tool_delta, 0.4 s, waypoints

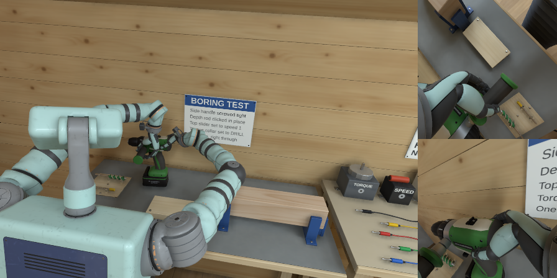R -180 559 1083, -83 55 1, 0 -1 100, 53, tips 14 8 104, 18 74 105, 4 73 106. L -253 553 978, -74 67 4, -67 -74 1, 29, tips 12 -19 105, 16 -60 106, 3 -61 105. Base. Camera 776, 2 43 90, 100 -5 0

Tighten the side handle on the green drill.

R498501499501500500485t500536491i499476497m500487498 L499499501514500501512t500506500i500494500m500495500 B500500500
